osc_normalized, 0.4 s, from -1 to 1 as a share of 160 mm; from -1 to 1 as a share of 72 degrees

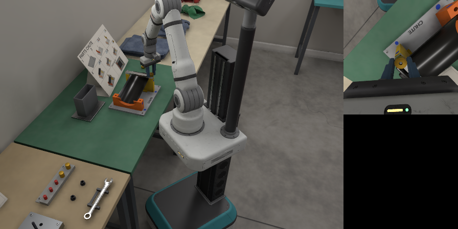R 1 -465 138, 0 0 -100, 100 8 0, 29. Base. Camera 688 864 1134, -40 -64 -66, -85 53 0

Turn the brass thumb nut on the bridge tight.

[0.000, 0.000, 0.000, 0.000, 0.000, -0.003, 0.24, 0.000, 0.000, 0.000]
